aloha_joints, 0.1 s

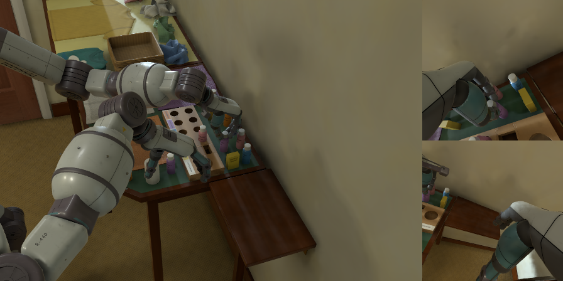R joints 69 69 -51 132 43 -87 72, 599 -309 233, 0 0 -100, 96 -28 0, 119, tips 21 -14 152, 30 130 154, 6 130 155. L joints 66 7 -45 81 6 -85 50, 841 -53 84, 1 0 -100, -99 -14 -1, 13, tips 21 -41 152, 30 -73 154, 6 -76 154. Torso joints 490. Base. Camera 379 -1128 1134, 26 68 -68, 94 -33 3
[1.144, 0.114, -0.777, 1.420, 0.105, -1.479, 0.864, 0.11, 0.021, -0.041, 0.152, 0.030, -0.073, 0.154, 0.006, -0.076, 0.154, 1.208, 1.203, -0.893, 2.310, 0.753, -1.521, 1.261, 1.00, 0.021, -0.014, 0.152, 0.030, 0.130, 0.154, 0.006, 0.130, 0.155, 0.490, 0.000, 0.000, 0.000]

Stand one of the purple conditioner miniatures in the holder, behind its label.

[1.156, 0.113, -0.769, 1.437, 0.112, -1.507, 0.856, 0.00, 0.022, -0.044, 0.152, 0.029, -0.070, 0.153, 0.006, -0.075, 0.154, 1.208, 1.203, -0.893, 2.310, 0.753, -1.521, 1.261, 1.00, 0.021, -0.014, 0.152, 0.030, 0.130, 0.154, 0.006, 0.130, 0.155, 0.490, 0.000, 0.000, 0.000]
